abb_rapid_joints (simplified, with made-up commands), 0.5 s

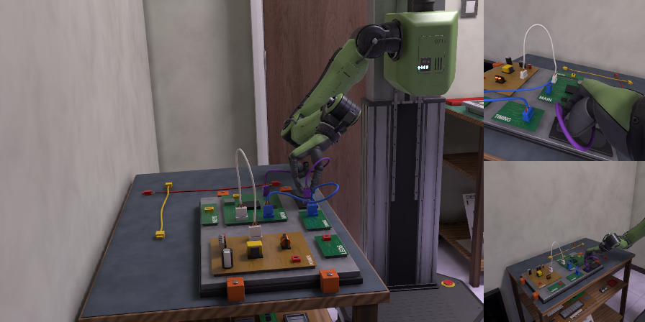R joints 4 41 120 -105 104, 462 -427 853, 42 -4 -91, -3 -100 3, 3, tips 14 34 124, 16 59 126, 6 45 62, -11 43 56. Torso joints 627. Base. Camera 1671 -613 1271, -96 3 -27, 4 100 -5
MoveAbsJ [3.9,40.8,120.2,-104.8,104.2], v10, fine, tool0;
g_MoveTo 3.0;
Set_thumb [14.2,34.0,124.4];
Set_index [15.6,59.3,125.7];
Set_middle [6.2,44.8,62.4];
Set_ring [-10.5,43.2,56.0];
Set_torso [626.7];
Set_base [0.0,0.0,0.0];

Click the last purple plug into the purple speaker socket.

MoveAbsJ [3.9,40.3,119.4,-103.8,103.1], v20, fine, tool0;
g_MoveTo 0.0;
Set_thumb [16.6,52.4,118.3];
Set_index [18.8,40.7,118.7];
Set_middle [6.1,45.0,63.2];
Set_ring [-10.7,42.5,55.9];
Set_base [0.1,0.0,0.0];
